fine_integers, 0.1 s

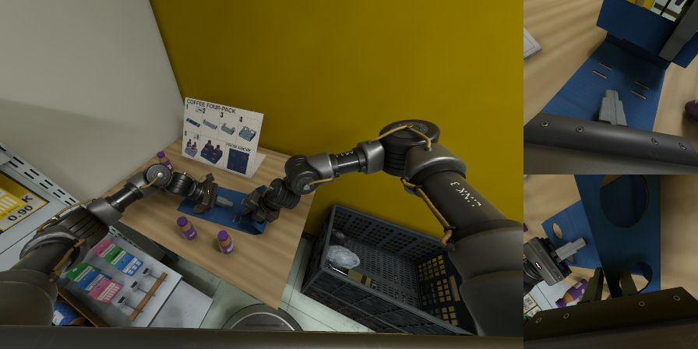R 457 54 62, 16 52 -84, -24 -80 -55, 27. L 531 143 18, 3 -77 -63, -100 -2 -1, 0. Base. Head 1 47. Camera 128 1 629, 69 1 -73, 2 -100 0
45726,5424,6247,-25409,3759,-1137,2691,53070,14304,1790,17165,-16865,8252,0,0,0,0,176,8169

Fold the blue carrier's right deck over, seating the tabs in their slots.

45552,4728,5633,-25409,3759,-1135,820,52946,14388,985,17285,-16909,8043,46,-2,0,1,183,8169
